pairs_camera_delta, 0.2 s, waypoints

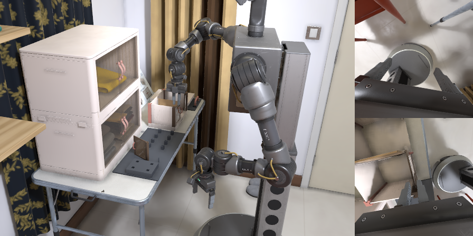R -5 -89 2089, -2 89 45, 95 15 -26, 17. L 112 354 1586, -2 89 45, -52 -39 76, 110. Base. Camera 1006, 2 -90 -44

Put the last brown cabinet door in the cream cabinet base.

R: position x=-11 y=-16 z=-35 rotation rx=-0.1 ry=-1.1 rz=-1.1 | L: position x=+0 y=+0 z=+0 | base forward=+0 left=+0 turn_left=+0.0
